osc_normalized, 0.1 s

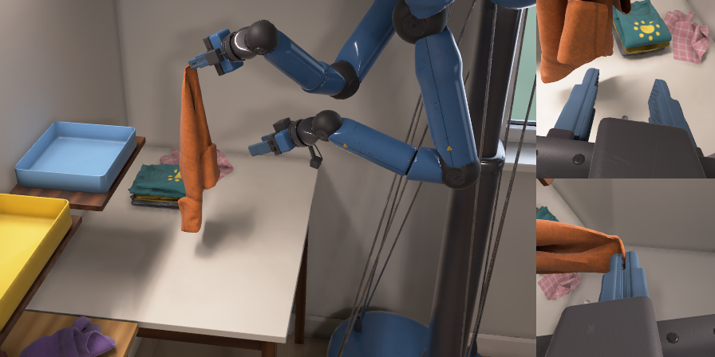R 600 98 527, 80 -37 -47, 43 -19 88, 2. L 440 95 307, 78 -37 -50, -42 -91 0, 50. Base. Camera 163 1789 1232, 13 -85 -51, -99 -15 0

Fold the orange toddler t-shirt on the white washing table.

[0.000, 0.000, 0.000, 0.000, 0.000, 0.000, 0.99, 0.000, 0.000, 0.000, 0.000, 0.000, 0.000, -0.06, 0.000, 0.000, 0.000]
